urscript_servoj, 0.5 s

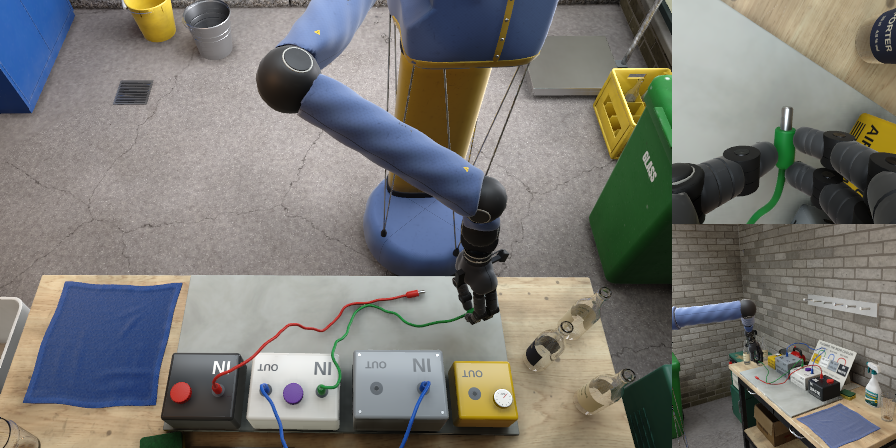R joints 97 28 -115 101 -58 -12 137, 830 -78 113, 27 8 -96, 88 39 28, 8, tips 0 -16 176, 15 16 178, -15 12 178. Torso joints 874. Base. Camera 1317 -385 1283, -53 -1 -85, 2 100 -2
servoj([1.6888, 0.4911, -2.0048, 1.7560, -1.0143, -0.2021, 2.3875])
rq_move(242)
set_thumb([0.000, -0.016, 0.176])
set_index([0.015, 0.016, 0.178])
set_middle([-0.015, 0.012, 0.178])
set_torso([0.874])
set_base([0.000, 0.000, 0.0000])

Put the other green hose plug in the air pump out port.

servoj([1.7391, 0.5572, -2.0424, 1.8460, -0.9328, -0.2773, 2.0892])
rq_move(255)
set_thumb([0.000, 0.007, 0.165])
set_index([0.015, -0.002, 0.170])
set_middle([-0.015, -0.007, 0.169])
